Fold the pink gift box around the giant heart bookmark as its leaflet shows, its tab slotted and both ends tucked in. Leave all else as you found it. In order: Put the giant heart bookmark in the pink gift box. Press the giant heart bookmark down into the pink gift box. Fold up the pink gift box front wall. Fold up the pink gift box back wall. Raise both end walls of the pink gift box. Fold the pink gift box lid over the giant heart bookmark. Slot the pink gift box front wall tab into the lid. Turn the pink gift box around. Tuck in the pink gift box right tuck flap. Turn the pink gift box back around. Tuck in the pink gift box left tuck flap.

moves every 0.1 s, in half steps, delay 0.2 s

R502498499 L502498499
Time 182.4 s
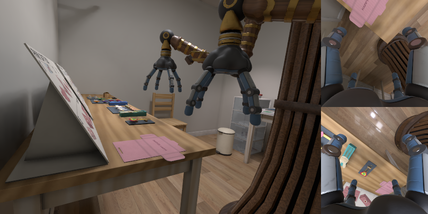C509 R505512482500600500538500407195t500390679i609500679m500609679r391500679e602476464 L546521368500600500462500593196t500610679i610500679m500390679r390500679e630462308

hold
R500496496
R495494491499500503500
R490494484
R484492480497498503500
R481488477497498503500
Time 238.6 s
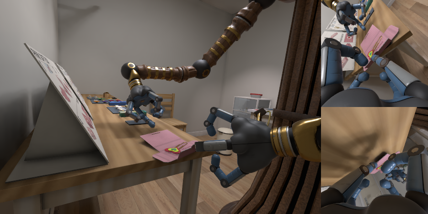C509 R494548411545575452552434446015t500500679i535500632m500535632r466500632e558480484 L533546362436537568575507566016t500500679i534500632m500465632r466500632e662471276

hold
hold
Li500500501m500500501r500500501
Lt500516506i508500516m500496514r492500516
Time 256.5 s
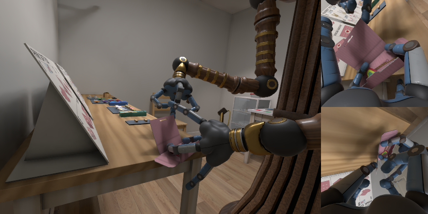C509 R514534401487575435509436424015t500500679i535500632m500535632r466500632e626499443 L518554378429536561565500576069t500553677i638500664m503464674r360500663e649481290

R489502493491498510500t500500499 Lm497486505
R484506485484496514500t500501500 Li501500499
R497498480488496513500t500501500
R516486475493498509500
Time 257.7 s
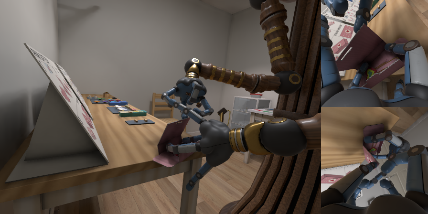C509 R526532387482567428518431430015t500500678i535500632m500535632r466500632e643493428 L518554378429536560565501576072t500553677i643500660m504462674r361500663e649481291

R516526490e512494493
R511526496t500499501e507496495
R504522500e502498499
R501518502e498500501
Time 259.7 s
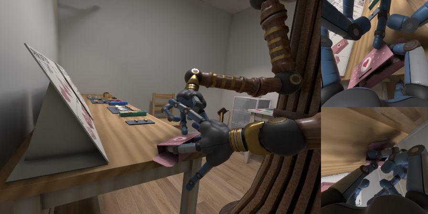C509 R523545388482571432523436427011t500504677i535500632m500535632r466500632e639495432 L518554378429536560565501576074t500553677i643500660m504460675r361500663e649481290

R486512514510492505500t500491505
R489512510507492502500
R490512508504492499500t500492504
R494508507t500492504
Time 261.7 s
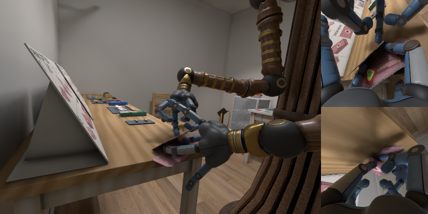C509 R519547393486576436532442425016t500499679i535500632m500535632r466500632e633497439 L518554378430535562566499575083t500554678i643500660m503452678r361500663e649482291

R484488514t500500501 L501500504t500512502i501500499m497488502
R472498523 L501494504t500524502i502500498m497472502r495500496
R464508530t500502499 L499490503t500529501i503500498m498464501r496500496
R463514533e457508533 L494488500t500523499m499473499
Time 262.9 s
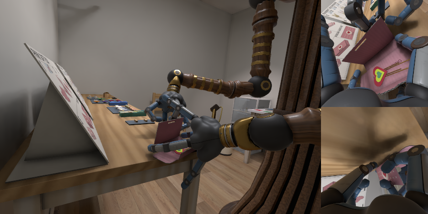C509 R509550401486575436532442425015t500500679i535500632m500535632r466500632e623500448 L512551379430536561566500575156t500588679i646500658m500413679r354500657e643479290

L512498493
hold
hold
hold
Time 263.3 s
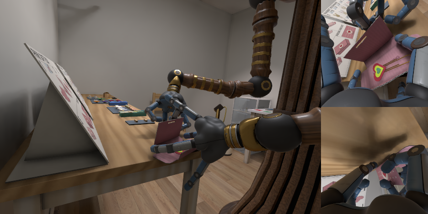C509 R509550401486575436532442425015t500500679i535500632m500535632r466500632e623500448 L514551377430536561566500575155t500588679i646500658m500413679r354500657e645479288

R504500500 L526496490500490500500
R508502499500502500500 L552494479500478500500t500497500m500502500
R511502496500504500500 L564494472498470501500t500492500m500508500
R511502496500504500500 L562498473498468501500t500495500m500501500
R509504497500504500500 L551504481500472500500t500492500i499500501m500512500r503500503
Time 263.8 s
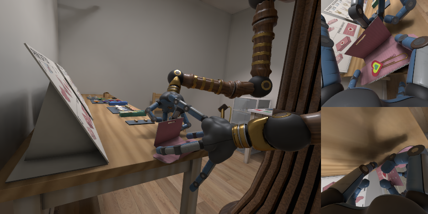C509 R509550401486575436532442425015t500500679i535500632m500535632r466500632e624500447 L521550374423536553557500582152t500586679i646500658m500414679r354500657e657480286

R508504497500504500500 L535506496500476500500t500503500i500500499m500502500r500499500e556520531
R508504497500504500500 L520506508500484500500t500501500m500504500r499500500e529516528
R508504499500504500500 L509506514t500499500m500502500e511512519
R508502499 L504506516t500496500e501510515
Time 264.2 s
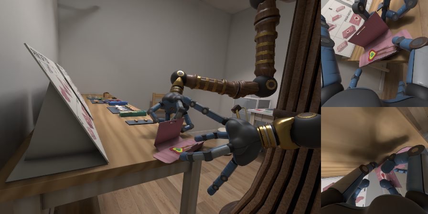C509 R511551399484575436529442424015t500500679i535500632m500535632r466500632e627499444 L530551370415536537540500592140t500581679i644500659m500422679r355500658e670483291

R506502498 L501506515t500495500e498508511
R505502496 L502506510t500493500i504500496m500511499r501500500e496506508
R506502498 L500506506t500481498i501500499m500529496r503500503e496504506
R506500498 L499506503500502500500t500501500i506500495m500498500r498500498e498502505
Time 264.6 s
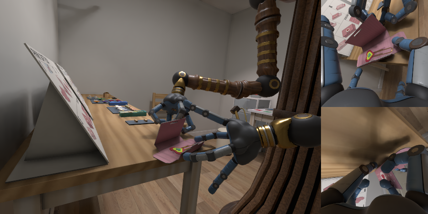C509 R512552399483575437528442423015t500500679i535500632m500535632r466500632e629499442 L531553372414536536539500592133t500577679i641500662m500424679r355500658e670485294

R506500498 L501504502t500506500i508500492e498502505
R506502498 L501504502t500510501i505500496e500502504
R506502498 Lt500506500i504500496e497502503
R508500497 L501504502498502501500i503500497
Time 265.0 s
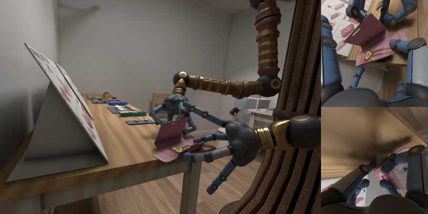C509 R513552398483575437528442423015t500500679i535500632m500535632r466500632e630498441 L531554373414536537539500592125t500572678i643500660m500428679r355500658e670485295

R509500495 Lt500505500
R510500492 Lt500505501
R512498491
R512496493
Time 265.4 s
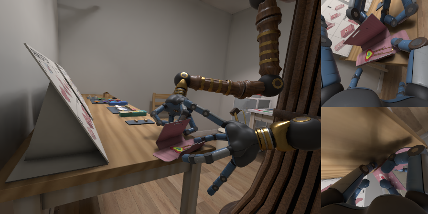C509 R515553397483575437528442423015t500500679i535500632m500535632r466500632e631498440 L531554373415536538540499592131t500575679i646500657m500425679r354500657e671486296

R511496494 Lt500502500
R509496495
R509494495 L499502503496502501500
R509492495 Lt500501500
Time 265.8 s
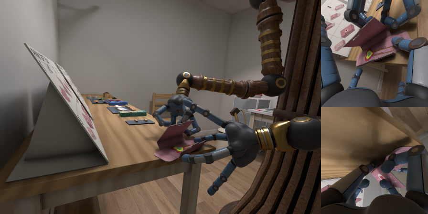C509 R517552395483576437528442423015t500500679i535500632m500535632r466500632e633497438 L531554373415536538540499592133t500577679i646500657m500425679r354500657e671486296

R507492495 L499504503498502501500
R507494495e504498488 L499504503498502501500t500500499
R507494495e504496488 L499502503496502500500
R508494497t500502499e504498494 L500502500496502500500
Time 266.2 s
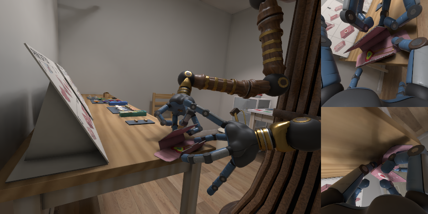C509 R518551393483576437528442423016t500499679i535500632m500535632r466500632e635497437 L530554373415535540542498591133t500577679i646500657m500425679r354500657e671486296

R506496498 L500502500496502501500t500500501
hold
Rt500502499 Lt500499501
R503498501
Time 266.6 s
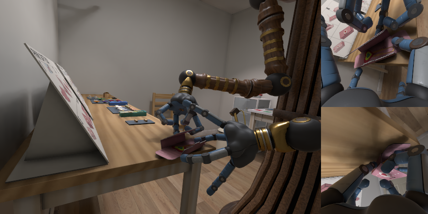C509 R519550393483576437528442423016t500499679i535500632m500535632r466500632e636496436 L530554373416536541543499590133t500577679i646500657m500425679r354500657e670485295

Lt500499500
Rt500503499 Lt500498500
hold
R504498499
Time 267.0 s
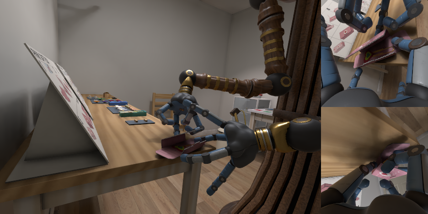C509 R519550393483576437528442423016t500499679i535500632m500535632r466500632e636496436 L530554373416536541543499590133t500577679i646500657m500424679r354500657e670485295

R506498498t500501499 L501504502
R506500498 L499504503496502501500
R506500498 Lt500498500
R506500498t500502499
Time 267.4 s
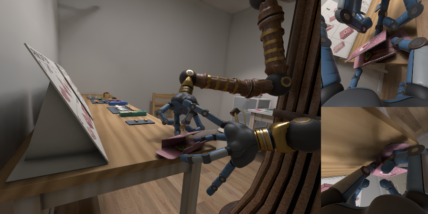C509 R520550392483576437528442423015t500500679i535500632m500535632r466500632e636496435 L530554373416535541544499590132t500576679i646500657m500424679r354500657e670485295

R504500499 L500504500
Rt500502499
Lm501501500
hold
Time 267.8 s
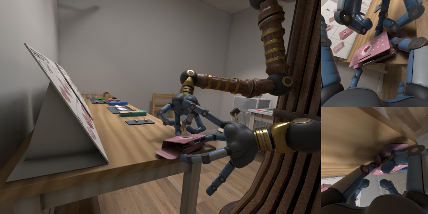C509 R520550392483576437528442423015t500500679i535500632m500535632r466500632e637496435 L530554373416535542544498590133t500576679i646500657m499424679r354500657e670486295

hold
L502504499494498500500
Rt500501499 L504502500494494500500m501501500
L504500500491494503500m501501500
L503498501489496504500
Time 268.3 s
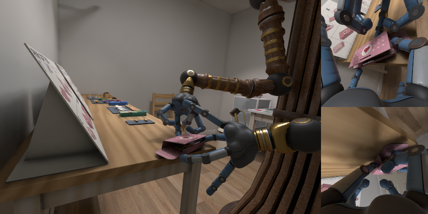C509 R520550392483576437528442423014t500501679i535500632m500535632r466500632e637496435 L530554373416536541543498590132t500576679i646500657m500424679r354500657e669485294

R503498501 L502498499489498504500
L500500500489500504500
L498502501492502503500m499500500
L497504499494504502500
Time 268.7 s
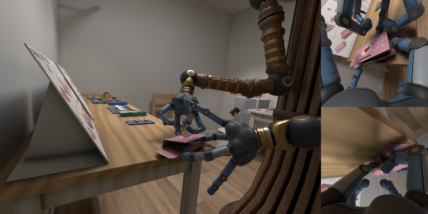C509 R521550392483576437528442423014t500500678i535500632m500535632r466500632e637496435 L531553373414536538541503591132t500576679i646500657m500424679r354500657e669485294

L497504499
L497504499494502502500m501500500
hold
Rt500501500
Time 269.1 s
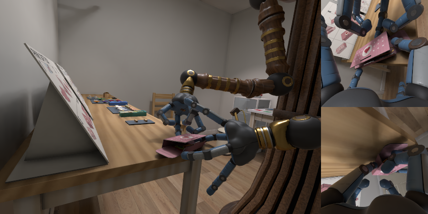C509 R521550392483576437528442423015t500500678i535500632m500535632r466500632e637496435 L530553373415535539543504590132t500576679i646500657m499424679r354500657e669485294

Rt500500501 Lm502500500
hold
Rt500499500
Rt500504497
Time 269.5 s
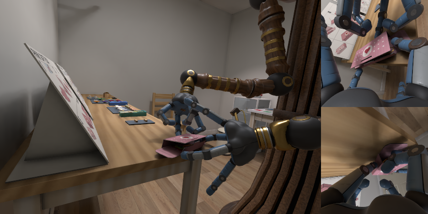C509 R521550392483576437528442423015t500500679i535500632m500535632r466500632e637496435 L530553373415535539543504590132t500576679i646500657m499424679r354500657e669485294

R502500499t500502498 Lm502500500
R504500499t500499500 L498504501
R506500498 Lm502500501
R506500498
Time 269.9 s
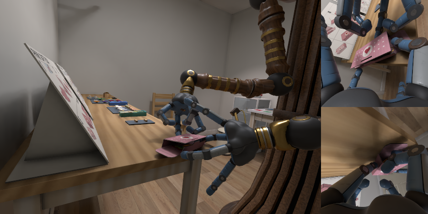C509 R521550391483576437528442423014t500501678i535500632m500535632r466500632e637496435 L530553373415535539543504590132t500576679i646500657m500424679r354500657e669485294

R505500496
R505502496
R508502497t500501500 Lm502500500
hold
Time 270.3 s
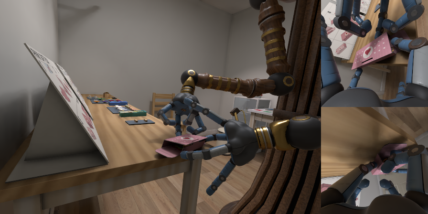C509 R521550391482576437528442423016t500499679i535500632m500535632r466500632e638496435 L530553373415535540544504590132t500575679i646500657m500424679r354500657e669485294

Rt500502499
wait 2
R503502501t500502499
R500500504499498498500 Lm503500499
R495498508501490497500t500502499 L500504500
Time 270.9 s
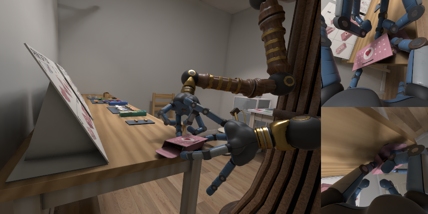C509 R521550391482575437528442423016t500499679i535500632m500535632r466500632e638496434 L530553373415535540544504590132t500575679i646500657m500424679r354500657e669485294

R492492512503482497500t500502499 L502504499496496501500
R492482512502474495500 L504506499497494499500m501500500
R495474510500470496500 L504508499499494498500m499500500
R503472501500468496500 Lm498500500
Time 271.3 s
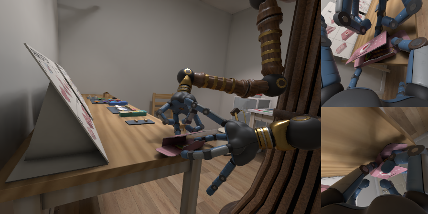C509 R520548392492577437536443426015t500500679i535500632m500535632r466500632e630499442 L531553373415535538542503591132t500576679i646500657m502424678r354500657e670485294

R516476492500468494500 L502504499496498501500
R529484481498468494500
R537492474498468494500 L500504500
R541502472498470494500t500499500 Lt500500501
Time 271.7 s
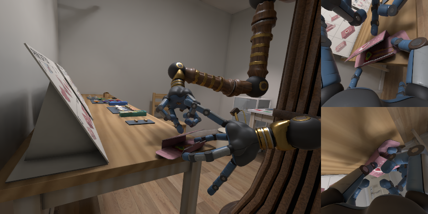C509 R523544391509577437550442436014t500501678i535500632m500535632r466500632e619500453 L531553373414535537540502591132t500575679i646500657m500424678r354500657e671485295

R537508474497474497500t500499501 Lm500500501
R524510483497484499500
R514510491t500499501
R506508498t500498501
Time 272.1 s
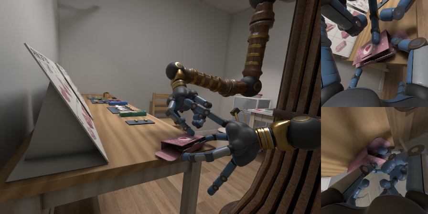C509 R531545385523576439560440447014t500501679i535500632m500535632r466500632e615501456 L531553373414535538541501591132t500575679i646500657m500424679r354500657e671485295

R503506501 Lm500501500
R501504502 Lt500496499i497500503m500507499r503500502
Rt500498501 Lt500494499i493500506m500509499r507500506
R499494503 Lt500494499i493500506m500509499r508500506
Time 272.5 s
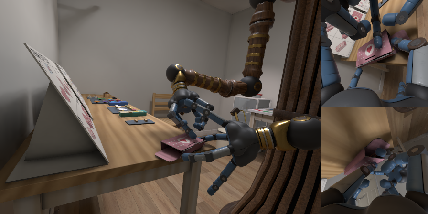C509 R532546385523576439560440447015t500500679i535500632m500535632r466500632e615501456 L531553373414535538541501591131t500575679i646500657m500425679r355500658e671485295

R499488503t500498500 Lt500494500i492500506m500507500r508500506
R500486504 Lt500497500i492500506m500501500r508500506
R500486504t500500499 Lt500499500i492500506m500498500r507500505
R499490503 Lt500501500i493500505m500495500r506500504
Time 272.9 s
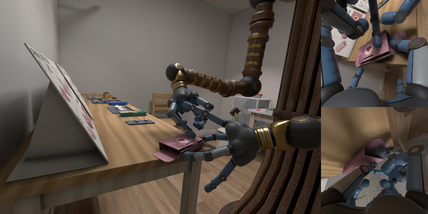C509 R531545385523576439560440447017t500498679i535500632m500535632r466500632e615501456 L531553373414535537541502591118t500572679i636500665m500434678r364500665e671486295

Rt500501500 Lt500502500i512500490m500493500r488500491
Rt500501500 Lt500504500i513500490m500493500r485500489
Rt500501500 Lt500505500i512500490
hold
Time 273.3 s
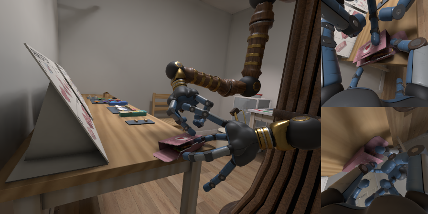C509 R531543385523576439560440447015t500500679i535500632m500535632r466500632e615501457 L530553373414535537540502592127t500573678i641500662m500427678r358500661e671486295

R501498504500502500500 Lt500505501
R493496509501510497500
R485494516500518496500 L501506504497502499500
R475492524502518495500 L501508504499502498500
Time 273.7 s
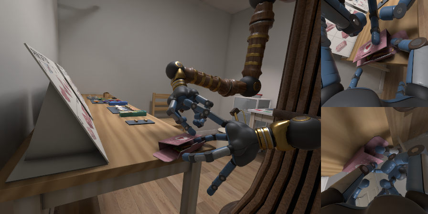C509 R530543386522576439558439445014t500500678i535500632m500535632r466500632e615501456 L530553373414535537540502592130t500575679i646500657m500425678r354500657e671486295

R468494529502514495500 L501508504500502500500t500505500
R463502533502512493500 L501506502498502501500
R463510533500512494500 L501506502497502499500
R466518530500512496500 L499506503497502499500
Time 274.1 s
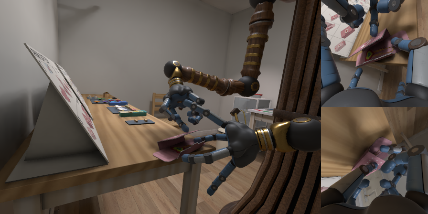C509 R524543391518576438548438438014t500500678i535500632m500535632r466500632e612501459 L530554373415535539541499591132t500576679i646500657m500425678r354500657e671486296

R470526524502512495500 L500506500500502500500
R478530517502512493500 L501506502500502500500
R486530509500510496500 L501506502497502499500
R498524501 Lt500501500
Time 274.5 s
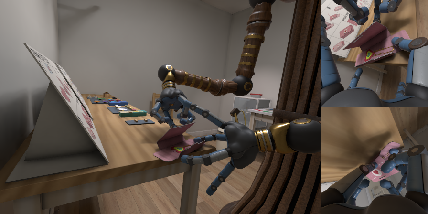C509 R517548396516576437539436434014t500501678i535500632m500535632r466500632e607500464 L530554373416535541543496590133t500577679i646500657m500425678r354500657e671486297

R504516492500502500500
R509506490 L503504501496500501500
R512498491 Lt500500499
R512492491 Lt500499500
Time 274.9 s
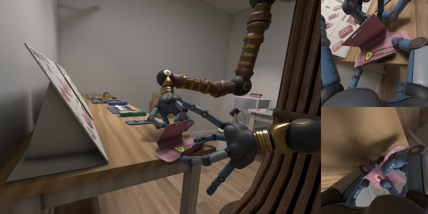C509 R517552395516576436537436433015t500500679i535500632m500535632r466500632e608500463 L530555373416535542543495590133t500578679i646500657m500425678r354500657e670486296

R512492491
R512494491
R512496491 Lt500499500
R511496490
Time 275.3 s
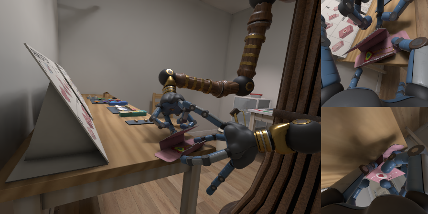C509 R519551393515576436537436432015t500500679i535500632m500535632r466500632e610500461 L530555373416535542543495590133t500577679i646500657m500425678r354500657e670486296

R510498492
R507500495 Lt500499500m500500501
Rt500501500 Lm501500501
Lt500498500
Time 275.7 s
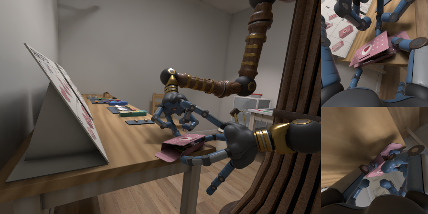C509 R520550392515576436537436433016t500499679i535500632m500535632r466500632e611501460 L530555373416535542543495590133t500577679i646500657m500424678r354500657e670486296

hold
hold
R506500498t500499500 L500504500
R507500495 Lt500498501
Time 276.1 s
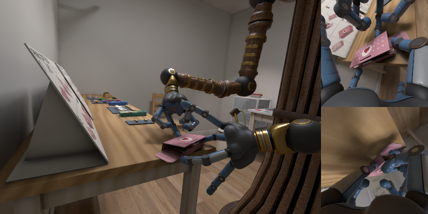C509 R520550392515576436537436433015t500500679i535500632m500535632r466500632e611501460 L530555373416535542543495590133t500576679i646500657m500424679r354500657e670486296

R509500495t500500499 L500504500498500501500
R509500495
R509502495t500502499 L500504500
R511502494 Lt500498500
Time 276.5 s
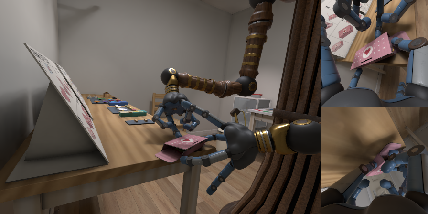C509 R521550391515576437537436432017t500498679i535500632m500535632r466500632e612501459 L530555373416535542543494590132t500576679i646500657m500424679r354500657e671486296

hold
Lm500501500
Rt500503499
hold
